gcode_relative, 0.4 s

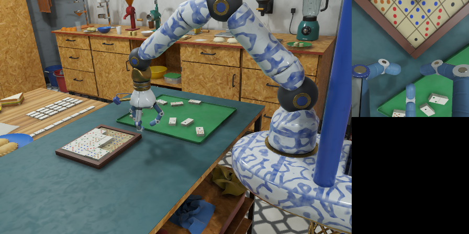R 543 133 52, 4 0 -100, 33 -95 1, 38, tips 0 -27 133, 23 14 132, -23 14 132. Base. Camera -110 892 546, 51 -75 -42, -84 -54 -5

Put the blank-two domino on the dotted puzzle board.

G91 G1 X-18.6 Y-100.1 Z-8.3 A0.1 B1.6 C7.5 S38.4
